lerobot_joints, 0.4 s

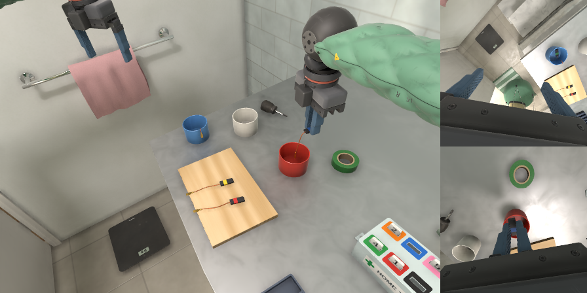R joints 106 42 -101 91 -79 89 -82, 854 -224 127, 0 0 -100, -76 -65 0, 12. L joints 116 46 -100 91 -72 98 -135, 825 283 270, 0 0 -100, 0 -100 0, 110. Torso joints 557. Camera 374 -254 542, 61 35 -71, 40 -91 -12
{"right_j1.pos": 105.8, "right_j2.pos": 41.7, "right_j3.pos": -101.1, "right_j4.pos": 91.5, "right_j5.pos": -78.7, "right_j6.pos": 88.9, "right_j7.pos": -82.2, "right_grip.pos": 11, "left_j1.pos": 115.9, "left_j2.pos": 45.6, "left_j3.pos": -100.2, "left_j4.pos": 90.6, "left_j5.pos": -72.3, "left_j6.pos": 98.1, "left_j7.pos": -135.4, "left_grip.pos": 100, "t1.pos": 556.9}

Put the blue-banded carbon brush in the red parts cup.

{"right_j1.pos": 103.6, "right_j2.pos": 41.7, "right_j3.pos": -102.5, "right_j4.pos": 94.8, "right_j5.pos": -80.7, "right_j6.pos": 85.3, "right_j7.pos": -79.0, "right_grip.pos": 0, "left_j1.pos": 115.9, "left_j2.pos": 45.7, "left_j3.pos": -100.1, "left_j4.pos": 90.7, "left_j5.pos": -72.3, "left_j6.pos": 98.0, "left_j7.pos": -135.3, "left_grip.pos": 100, "t1.pos": 557.5}
